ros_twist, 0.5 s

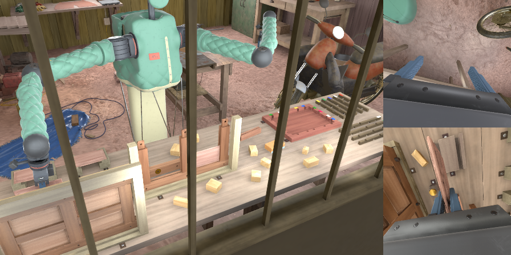R 820 -836 165, -1 -12 -99, -100 8 0, 13. L 247 766 284, 0 0 -100, 0 100 0, 110. Base. Camera 1906 -812 1038, -73 43 -54, 51 86 0

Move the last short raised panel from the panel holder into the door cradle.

right_twist: {linear: {x: -0.008, y: 0.216, z: 0.097}, angular: {x: 0.00, y: 0.00, z: 0.00}}
right_gripper: {position: 0.000}
left_twist: {linear: {x: 0.000, y: 0.000, z: 0.000}, angular: {x: 0.00, y: 0.00, z: 0.00}}
left_gripper: {position: 0.110}
cmd_vel: {linear: {x: 0.000, y: 0.000}, angular: {z: 0.000}}
